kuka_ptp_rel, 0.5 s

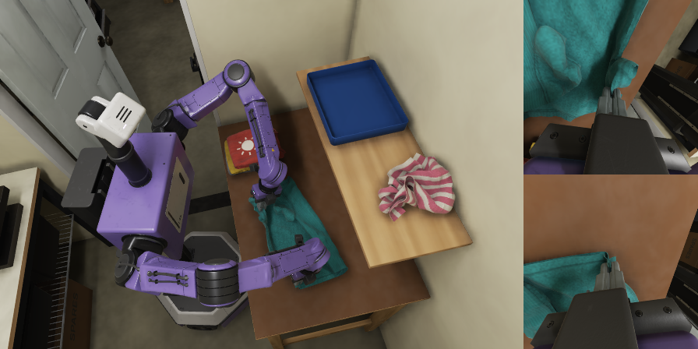R joints 123 15 27 89 -20 -72 119, 498 -192 35, -22 -11 -97, -87 -42 25, 5. L joints 114 32 59 115 -39 -76 24, 372 62 78, -25 -12 -96, -87 -42 28, 4. Torso joints 718. Base. Camera 490 -502 1223, -9 52 -85, 100 4 -8

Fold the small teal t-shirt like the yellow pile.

R: PTP_REL {A1 -4.90, A2 -3.89, A3 0.71, A4 -9.41, A5 6.76, A6 -10.70, A7 -0.24}
R: GRIP(6.9)
L: PTP_REL {A1 -4.52, A2 0.99, A3 0.21, A4 -10.20, A5 9.00, A6 -5.85, A7 -8.38}
L: GRIP(6.6)
